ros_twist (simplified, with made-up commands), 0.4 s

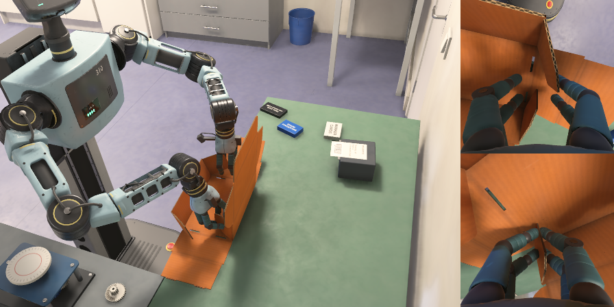R 528 -114 840, 35 1 -94, 37 91 15, 0, tips 18 -4 130, 19 9 132, -19 10 131, -19 -3 127. L 471 113 857, 0 1 -100, -24 97 1, 44, tips 19 29 131, 19 -31 131, -19 -31 131, -19 31 131. Base. Camera 896 -790 1770, -31 69 -65, 93 36 -7

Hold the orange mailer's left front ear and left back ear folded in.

right_twist: {linear: {x: 0.000, y: 0.000, z: 0.000}, angular: {x: 0.00, y: 0.00, z: 0.00}}
right_gripper: {position: 0.000}
right_thumb: {thumb_x: -0.002, thumb_y: -0.002, thumb_z: 0.002}
right_index: {index_x: 0.000, index_y: 0.006, index_z: 0.003}
right_middle: {middle_x: 0.000, middle_y: 0.005, middle_z: 0.002}
right_ring: {ring_x: 0.000, ring_y: -0.004, ring_z: 0.002}
left_twist: {linear: {x: 0.036, y: -0.014, z: -0.004}, angular: {x: 0.01, y: -0.01, z: 0.31}}
left_gripper: {position: 0.030}
left_thumb: {thumb_x: 0.000, thumb_y: -0.014, thumb_z: 0.000}
left_index: {index_x: 0.000, index_y: 0.013, index_z: 0.000}
left_middle: {middle_x: 0.000, middle_y: 0.013, middle_z: 0.000}
left_ring: {ring_x: 0.000, ring_y: -0.017, ring_z: 0.000}
cmd_vel: {linear: {x: 0.000, y: 0.000}, angular: {z: 0.000}}
